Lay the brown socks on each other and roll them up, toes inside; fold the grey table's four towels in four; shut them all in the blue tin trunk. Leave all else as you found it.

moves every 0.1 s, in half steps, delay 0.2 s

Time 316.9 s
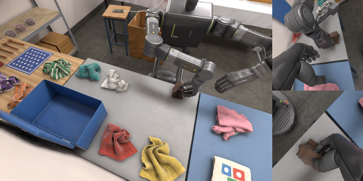C557 R570666366431570520567572481010t516533624i521559625m505558625r487554622l473556609e521608398 L614635349500600500600500501055t514488625i521418625m504418626r487418622l472415609e692611396

R513508500501500507500e533520498 L507490499
R510506499 L506494500
R506502500500500503500 L504494502
R501500502
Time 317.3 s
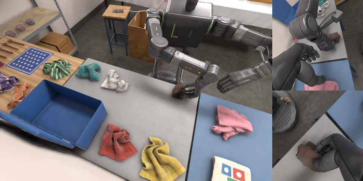C557 R573668365427565521562576482010t516533624i521559625m505558625r487554622l473556609e528611398 L616634349500600500600500501055t514488625i521418625m504418626r487418622l472415609e693611396

hold
hold
hold
hold
L497498503
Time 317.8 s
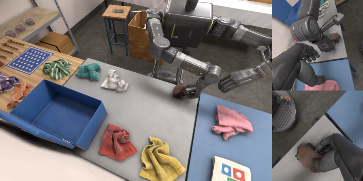C557 R574669365426564521561577482010t516533624i521559625m505558625r487554622l473556609e529612398 L617634349500600500600500501055t514488625i521418625m504418626r487418622l472415609e693611396

L494498502
R497498503
hold
hold
R500498503501500502500
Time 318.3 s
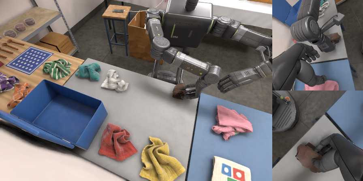C557 R574669365426564521561577482010t516533624i521559625m505558625r487554622l473556609e529612398 L616634349500600500600500501055t514488625i521418625m504418626r487418622l472415609e693611396

hold
R498498504500500500500
hold
R498498501499500498500t500506498i499497499m500499499r500501500l500501500
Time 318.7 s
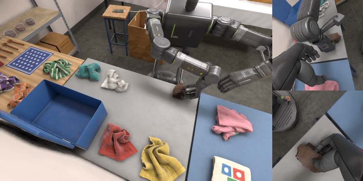C557 R574669365426563521561577483010t516533624i521559625m505558625r487554622l473556609e530612398 L617634349500600500600500501055t514488625i521418625m504418626r487418622l472415609e693611396

R500498503498500494500t500503500i499499500m500501500r500503500l499504500
R501500504497500490500t500495500i500507500m500507500r500511500l500509500
R502500506495500485500t500491500i500510500m500511500r501509499l500513500
R502500506494500481500t500491500i500510500m499510500r501509499
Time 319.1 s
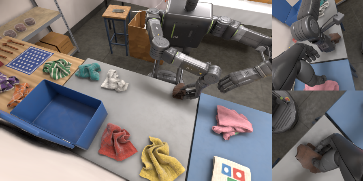C557 R574669365427565521563576482012t515532624i521559625m504559625r487557622l472558609e529612398 L617634349500600500600500501055t514488625i521418625m504418626r487418622l472415609e693611396

R501498504495500478500t500493500m500505500r500507500l500507500
R500498503493500477500t500498500i500501500
R500498503493500477500i501500500r500503500l500503500
R500500503493500477500t500496500i500505500m500505500r500507500l500506500
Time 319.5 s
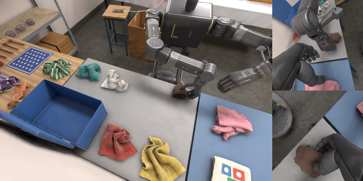C557 R575670365438577518574564479033t515522624i521570625m504570625r488569621l472571610e519613398 L616634349500600500600500501055t514488625i521418625m504418626r487418622l472415609e693611396

R498498501493500477500r500506500
R498498501493500477500
R500498503493500477500
R498500504493500477500
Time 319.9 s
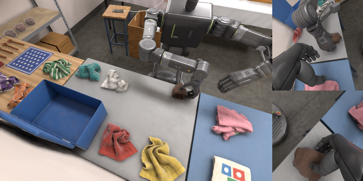C557 R576670365450585514582552477040t515519624i521575625m504574625r488575621l472577610e513615399 L617634349500600500600500501055t514488625i521418625m504418626r487418622l472415609e693611396

R498498501492500475500t500499501
R498498501493500477500
R498498501495500475500i500501500m500501500r500501500l500502500
R498500504495500475500t500496500i500504500m500504500r500504500l500505500e462518517
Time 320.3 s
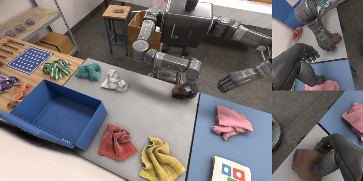C557 R576671365466594509590535474043t515517625i521575625m504575625r488576621l472577610e502620402 L616634349500600500600500501055t514488625i521418625m504418626r487418622l472415609e693611396

R497498503492502475500t500495500
R497496503493502477500
R495498504493500477500m500501500
R497498503493500477500t501499499
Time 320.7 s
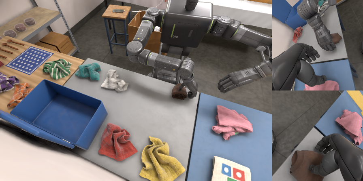C557 R577671365481598505594520473050t515514625i521579625m504578625r487579621l472582610e496623404 L617634349500600500600500501055t514488625i521418625m504418626r487418622l472415609e693611396

R497498503493500477500m500501500
R497496503495500478500
R494490502496500483500
R495486504495500488500t501501500
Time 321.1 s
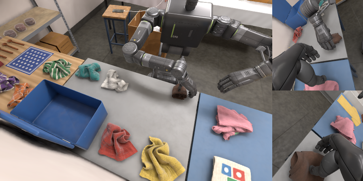C557 R577670365498600501596502472052t515512624i521579625m504580625r487579621l472582610e488630409 L616634349500600500600500501055t514488625i521418625m504418626r487418622l472415609e693611396

R497480503496500493500
R498478504498500494500t500502501
R497476503500500494500
R495476504499500496500
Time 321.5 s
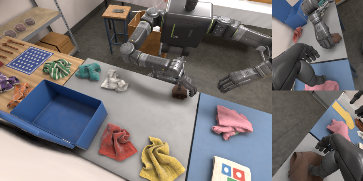C557 R577667365505600498596495472052t516513624i521579625m504580625r487580621l472582610e485630411 L617634349500600500600500501055t514488625i521418625m504418626r487418622l472415609e693611396

R494476502498500494500
R495476504498500494500
R497476503499500496500
R497478503499500496500
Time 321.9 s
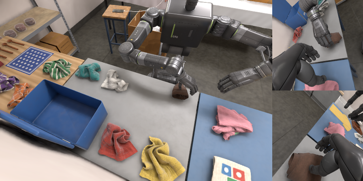C557 R576663365509600498596491472050t515514625i521579625m504580625r487580621l472582610e484630412 L616634349500600500600500501055t514488625i521418625m504418626r487418622l472415609e693611396

R497484503
R497490503
hold
hold
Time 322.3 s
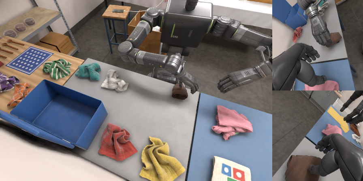C557 R576660365511599497595489472050t515514625i521579625m504580625r487580621l472582610e483629412 L617634349500600500600500501055t514488625i521418625m504418626r487418622l472415609e693611396

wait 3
R500498503499500498500
hold
Rt500498500i500503500m500502500r500503500l500503500
R497498503t500492500i500508500m500508500r500508500l500508499
R497498503501498502500t500487500i500513500m500513500r500513500l501508499
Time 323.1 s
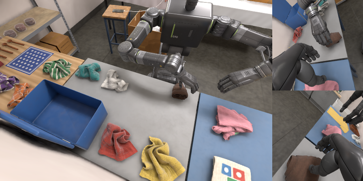C557 R576659365511599497595488472051t515514625i521579625m504580625r487580621l472582610e483629412 L616634349500600500600500501055t514488625i521418625m504418626r487418622l472415609e693611396

R494500505t500484499i500515500m500516500r500514500l501510497
R492500507501496504500t500483499i500517499m500517500r500516500l500512495
R491500508501496504500t500486498i500513499m500513500r500514500
R491500508501496504500l499507496
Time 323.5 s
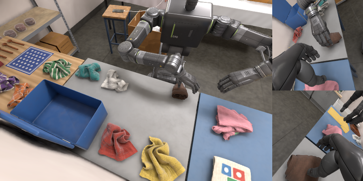C557 R576660365510599497596489473077t515501625i521593626m504593625r487593622l473593608e483629412 L617634349500600500600500501055t514488625i521418625m504418626r487418622l472415609e693611396

R489502509501498504500l499505497
R489502509500496506500
R489500509500496506500
R491500508501496504500
